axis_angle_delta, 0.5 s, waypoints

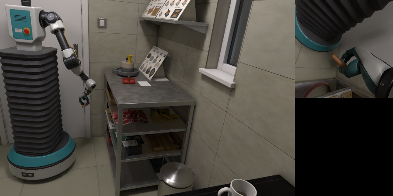R 141 -361 592, 19 -20 -96, 13 98 -18, 19, tips 16 32 124, 24 67 126, 6 65 125, -10 43 56, -22 42 51. Base. Camera -1616 -904 1390, 93 -1 -36, 2 -100 8

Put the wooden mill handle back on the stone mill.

position: 0.0 0.0 0.0; rotation: 0.58 -0.79 -0.19 0.1; gripper: 0.3; thumb: 0.2 1.8 -0.6; index: -0.1 -1.0 -0.2; middle: 0.0 -0.8 -0.3; ring: 0.0 0.0 0.0; little: 0.0 0.0 0.0
base: 0.0 6.1 13.3
